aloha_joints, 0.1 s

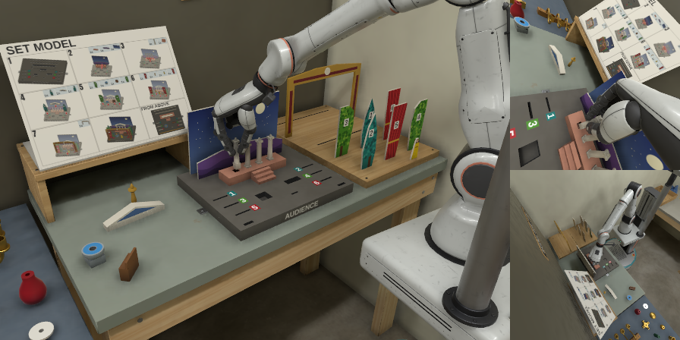R joints -23 11 113 12 23 -44, 595 268 925, 9 -11 -99, 72 70 -1, 1, tips 22 53 176, 34 75 178, 8 76 178, -14 61 80, -31 59 72. Torso joints 456. Base. Camera -344 761 1436, 76 -44 -48, -50 -86 1
[-0.409, 0.197, 1.968, 0.210, 0.407, -0.772, 0.01, 0.022, 0.053, 0.176, 0.034, 0.075, 0.178, 0.008, 0.076, 0.178, -0.014, 0.061, 0.080, -0.031, 0.059, 0.072, 0.456, 0.000, 0.000, 0.000]

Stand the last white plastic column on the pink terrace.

[-0.402, 0.207, 1.953, 0.235, 0.438, -0.817, 0.00, 0.022, 0.060, 0.174, 0.033, 0.072, 0.177, 0.008, 0.071, 0.175, -0.015, 0.060, 0.080, -0.030, 0.059, 0.072, 0.456, 0.000, 0.000, 0.000]
